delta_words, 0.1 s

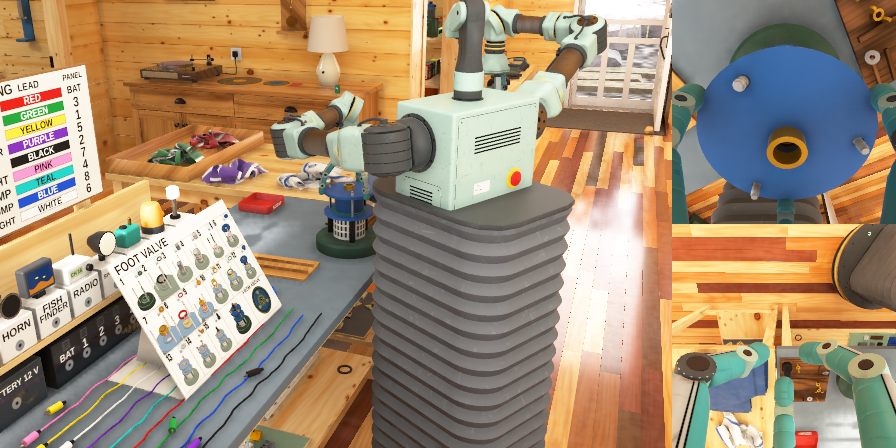R 461 431 2093, 0 100 0, -79 0 -61, 30, tips 0 -23 146, 20 12 147, -20 12 147. L 29 642 1926, 0 100 0, 39 0 92, 142, tips 0 82 145, 68 -37 147, -68 -37 147. Base. Camera 1601, 0 36 93, 100 1 0

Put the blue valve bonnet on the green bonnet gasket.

R right 0 tipaway 0 open 1t500500500i499499501m500499501 L left 1 up 11 near 1 tipaway 0t500502500i501499500m498499500 B500500500
